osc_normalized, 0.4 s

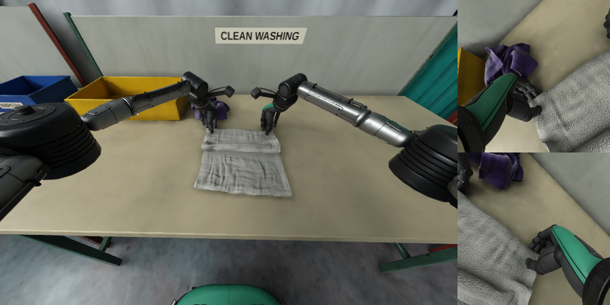R 687 -154 839, -19 4 -98, 98 8 -18, 23, tips 15 27 124, 21 66 126, 4 66 125, -12 66 122, -28 68 109. L 697 70 839, -18 -4 -98, -98 9 18, 22, tips 15 -28 125, 21 -66 126, 4 -66 126, -12 -66 122, -28 -70 110. Base. Head 0 34. Camera 174 0 1232, 70 0 -72, 0 -100 0

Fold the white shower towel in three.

[-0.022, 0.005, -0.001, -0.009, 0.069, 0.000, 0.80, 0.001, 0.033, 0.001, 0.000, -0.049, 0.001, 0.000, -0.054, 0.001, 0.000, -0.053, 0.001, -0.001, -0.048, 0.000, -0.017, 0.003, 0.001, 0.008, 0.080, 0.001, 0.85, 0.001, -0.040, 0.001, 0.000, 0.049, 0.001, 0.000, 0.050, 0.001, 0.000, 0.044, 0.000, -0.001, 0.057, 0.000, 0.000, 0.000, 0.000, 0.000, 0.000]
